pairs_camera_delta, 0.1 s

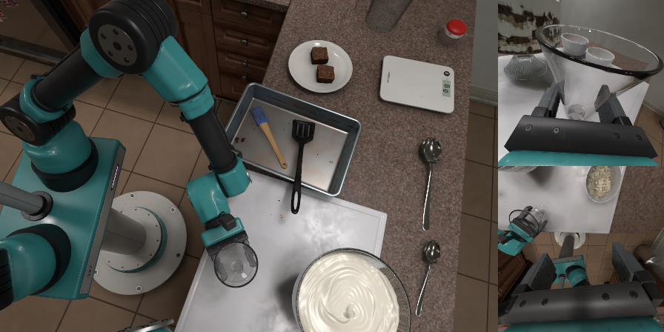R -69 300 397, -1 35 94, -10 93 -35, 94. L -25 230 694, 41 88 -23, -91 38 -16, 60. Camera 812, 1 -35 -94

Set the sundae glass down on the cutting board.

R: position x=+0 y=+0 z=+0 | L: position x=+0 y=+1 z=+3 rotation rx=+0.0 ry=+0.0 rz=+0.1 grip=-10
